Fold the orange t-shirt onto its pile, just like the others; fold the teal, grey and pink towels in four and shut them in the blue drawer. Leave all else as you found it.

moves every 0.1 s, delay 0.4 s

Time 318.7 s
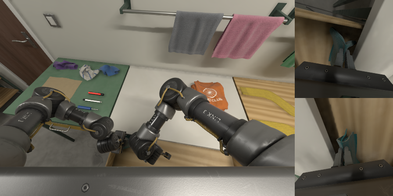C554 R506684295501594535484535407006e528588317 L467684301518593531517466593007e401596314 E500554

R499515486499501500500 L498515487e490517482
R497515482 L497515483500500500500e493515484
R497514481499500500500e501521486 L496515482e493516483
R498515480e506526485 L496515481e493517481
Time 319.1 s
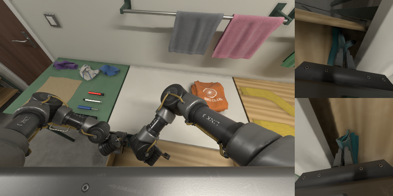C554 R506689296501592539485539409006e530594315 L468690303519592535516462591007e398600311 E500554

R498515481 L497515481499500501500e494517481
R498515481498500501500 L497514481498499501500e495516480
R497515481497500501500e507518488 L497515481497499501500e494516479
R497515480496500500500e514522488 L496515480497500501500e496514481
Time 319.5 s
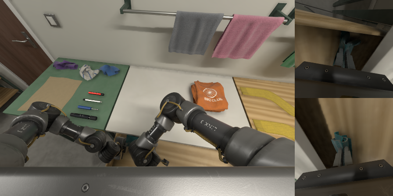C554 R505696289501593538484537409006e530601310 L467696296519592534516463591007e395606304 E500554

R497515479496500500500e515524485 L496516480497500501500e496514482
R498515478496500501500e515523485 L497515478497500501500e496513480
R498514479497500501500e515521485 L497515478496500501500
R498509486e510514490 L497509485
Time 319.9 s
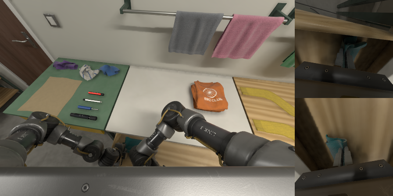C554 R503702282501594535484535408006e531609305 L465702288518593531516466593007e392613296 E500554

R499504494499500500500 L498504494
hold
hold
hold
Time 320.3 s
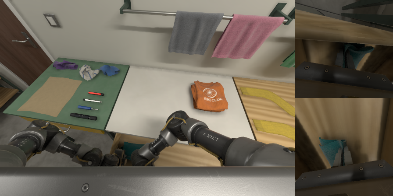C554 R502708274500595531484530406006e537618299 L464708281517595527517470594007e391618289 E500554

hold
R501500500
R501500501499500500510 L499501500500499500510
R501500502499500500505 L500501501500499500503
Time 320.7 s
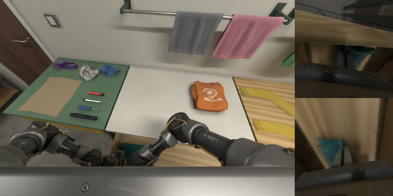C554 R502708273500595530484530406006e537620297 L464708280517595527517470594007e391618288 E500554

R501500502499500500516 L500500502500499500514
R501499501
R500497501500500500512 L500497501499500500507
R499491498499500500500 L500491498498500500500
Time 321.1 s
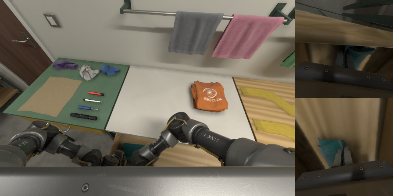C554 R502708273500595530484530406006e538619298 L464709280517595527516470594007e391618288 E500554

R498484496498501500500e495495504 L500484496497500500500
R498476494496500501500e483482511 L500476494496500500500
R499472495496500501506e474470518 L500472494496500501506
R501473500496500500500e481469520 L501473498496500501500e500500501
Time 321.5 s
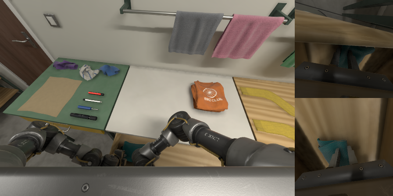C554 R502708274500596529484529406023e538619299 L464708280517595527516471594023e390618288 E500554

R501476504495500500500e492474518 L501477503495500501500e512499512
R502478506495500500500e499475519 L502479506494500501500e521496524
R502478507494500501504e501473521 L502478508494500501504e527490533
R502470511492500501500e509466527 L502470512492500502500e535475552
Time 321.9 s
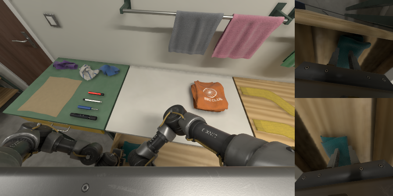C554 R502698272498597525484524404029e533613303 L464698278516596522516475596029e387617286 E500554

R502461517491500501500e512452534 L502462517491500502500e539454566
R504457519494500501500e510449531 L503458521493500503500e539442566
R506460518497500501500e506454523 L504460519e535440555
R508464516e502455518 L507463516e534442544
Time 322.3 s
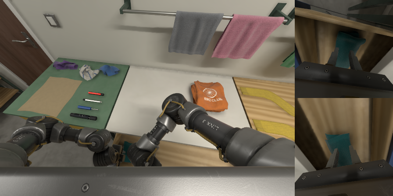C554 R502689274498598518483517403033e531602310 L464689280516598515517482597033e392615293 E500554

R508466515e501454515 L508465514e533442537
R510467514 L510468514e530445529
R510471514 L510472513e523455520
R508482510 L508482509
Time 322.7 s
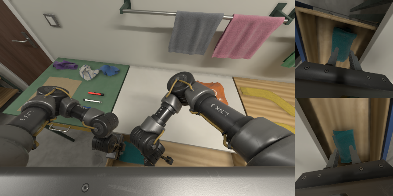C554 R504673281496599510483510402033e535584321 L465673288514599508517490598033e406596316 E500554

L504492504
hold
R498500499
hold
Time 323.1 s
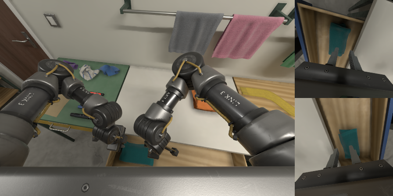C554 R508662286496599511483510402033e537568327 L469662293514599508517490598033e418575328 E500554

hold
hold
L501500500
L501500500
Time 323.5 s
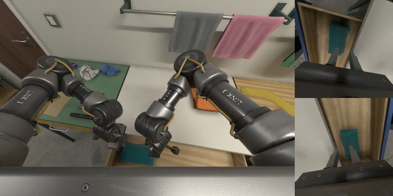C554 R508660287497599511483510402033e539566328 L470660294514599508517490598033e419572329 E500554

hold
hold
hold
B500500499
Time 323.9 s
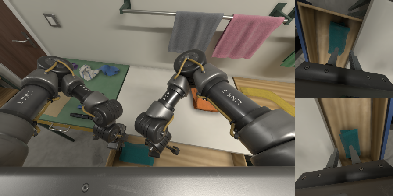C554 R508660287496599511483510402033e538566328 L470660294513599508517490598033e418573329 E500554

B500500490
B500500473
R501500500 B500500454
L502500501 B500500440
R503500500 L503500501 B500500434
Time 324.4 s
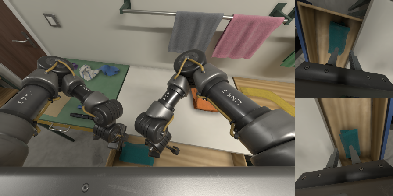C554 R508660287496599511483510402033e538566328 L470660294514599508517490598033e419573329 E500554

B500500436
B500500446
B499500462
L498500499 B499500481
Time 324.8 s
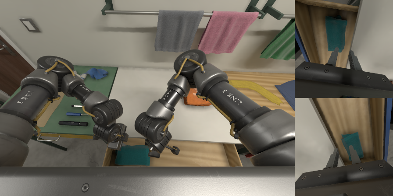C554 R508660287497599511483510402033e536566328 L470660294514599508517490598033e416573327 E500554

hold
R498500500 L498500499
hold
hold
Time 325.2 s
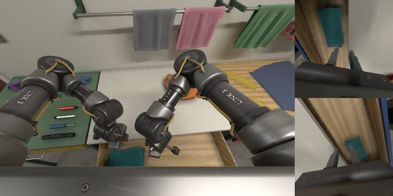C554 R508660287496599511483510402033e538566327 L470660294513599507517490598033e418573329 E500554

hold
R506488517503498500500 L502488513503498500500
R510476534506496501503e517460509 L504476527506496500503
R513469545507495501500e525448511 L506468536507495500500e507456508
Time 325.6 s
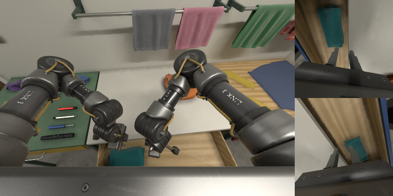C554 R508660287497599511483510402033e538566328 L470660294514599508517490598033e419573329 E500554

R514469545507495501504 L506468536507495500505e508450507
R514468544507495501500 L506467536507496500500e506450505
R513468544508495501500 L506468536507496500500e505456502
R512468543508495500500 L506468536507495500500
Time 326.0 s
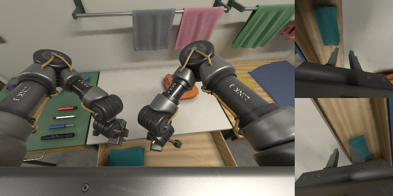C554 R511654296495599515486515402036e542560329 L471655301513598513514485598034e420567331 E500554

R511468544508495500503 L506467537508495499503
R511467544507495501500 L505466537508495499500
R510467543507495501500 L505467537508495500500
R510466543508495501500 L506466537507495500500
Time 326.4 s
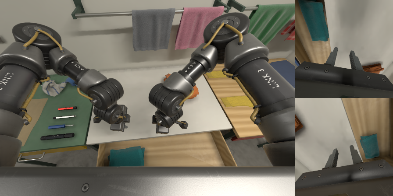C554 R516642313493597525493524403038e555543332 L473642315512597523508476597038e422549332 E500554

R510467542508495501504e534477491 L507466537507495500503
R510466543508495501500 L506466537507495500500
R509466543508495501500 L506466538508496500500e505467492
R509465542507497501500 L507464538508497500500e508462489
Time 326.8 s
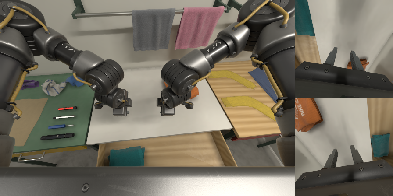C554 R520630328490594532499532405041e571532331 L475630328511594532502467594041e421536331 E500554

R509462542507499501500 L508461539508498500500
R510459541508499501500 L510459538507499501500
R510457541508499500500 L509457538507499501500
R510455541508499500500e516480487 L510455539508499501500
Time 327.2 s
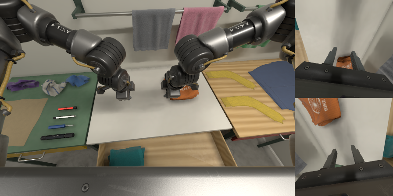C554 R524615347486590542505543410045e585524327 L478615345509590543495457590044e421525328 E500554

R510454542507500501500 L511454539508499500500
R510453541508499501500 L512453539508500500500e509479491
R510454540508499501500 L512454539508499500500e511481491
R509455540508499501500 L511454540508499501500e514483492
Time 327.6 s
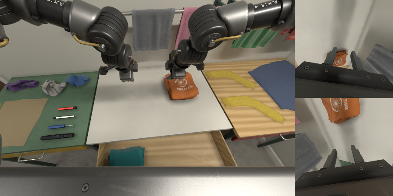C554 R528599364485585551506552415045e593518322 L481599360507585552494449586044e423513324 E500554

R509456541507500501500 L510456540507499501500e515487494
R507459542507500500500 L509459541507499501500e516490495
R505462541508499500500 L508463541508499500500e516493496
R503467541508499501500 L506467541508499500500
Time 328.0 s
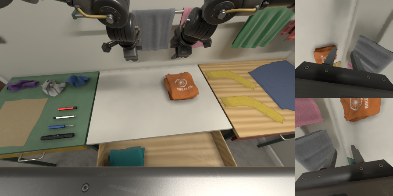C554 R532581380483579559507560421045e598511318 L486581375506579560493440580044e426505321 E500554

R503471541508499501500 L505470541508499500500
R500477541508499501500 L503477540508499501500
R499482541508499500500 L501482541508500501500
R496488541507500500500e479505509 L499488542507500501500
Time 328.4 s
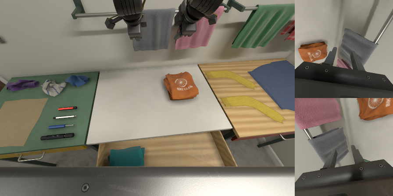C554 R535565396482573566507568427045e597507316 L490565392504573568493433574044e433501319 E500554

R494492542506500501500e475507511 L498492542506500500500
R491495542506500501500 L496495542506500500500
R492497539505500501500 L496496540506500500500
R494498526 L497499527
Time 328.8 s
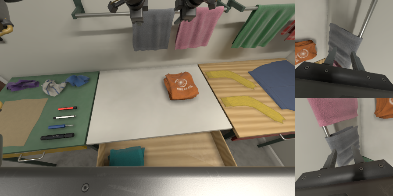C554 R535556413481566573508575434045e592508318 L491556408503566575493426566044e439502319 E500554

L499500511
R500499500
R500499497501500500500
hold
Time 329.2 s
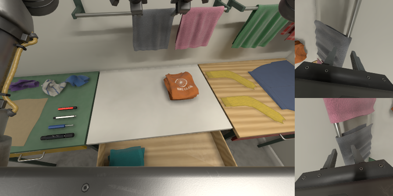C554 R532554428480561577507579439045e582512323 L490553424503561579494421561044e447508322 E500554

hold
R497509515 L497509515500499500500
R495516527 L494516526
R495518527 L495518526
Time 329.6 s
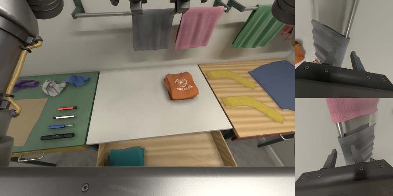C554 R532553430480560577507580440045e579513324 L490553425503560580493421560044e448510323 E500554

R497512519 L496513518
R499508511 L498508511
R499505506501500500496 L500506506501500500496
R500503503 L500503503
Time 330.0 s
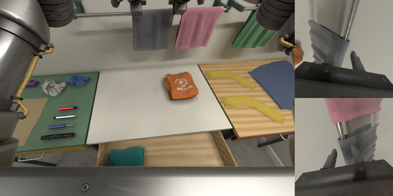C554 R531557436480560577507580440045e574517326 L488557431502561580493421561044e451514325 E500554

R500503501500500500500 L500504501
R500504500500500500496 L500503500500500500496
R500503499 L500503499500500500496
R500501498500500500496 L500501498500500500496
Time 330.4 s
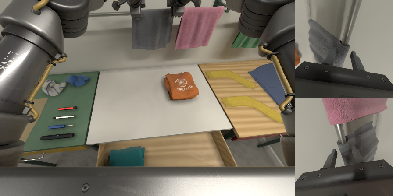C554 R530561441480560578507580440044e567522329 L488561436502560580493420560044e456521326 E500554

L500500498500500500496
R500499499500500500496 L499499499500500500496
L499499500500500500496
R500500500500500500496 L500500500500500500496
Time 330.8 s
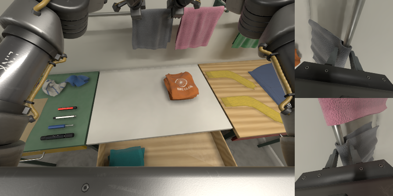C554 R530562440480560577507580440036e568523328 L488562435502560580493420560036e456521326 E500554

R500500500 L500500500500500500496
R500500500500500500496 L500500500500500500496
L500500500500500500496
R500501500500500500496
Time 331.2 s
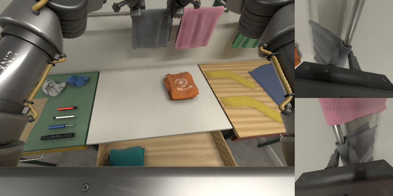C554 R530562440480560577507580440025e568523329 L488562435502560580493421560026e455521326 E500554

L500500500500500500496
hold
hold
hold
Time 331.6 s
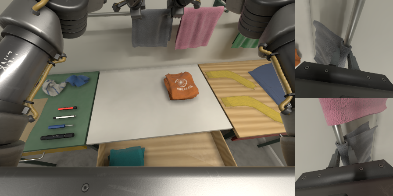C554 R530562440480560577507580440023e568523329 L488562435502560580493420560023e456521326 E500554

hold
R500499498 L500499498
R500498496 L500498497
R501497495 L501497495
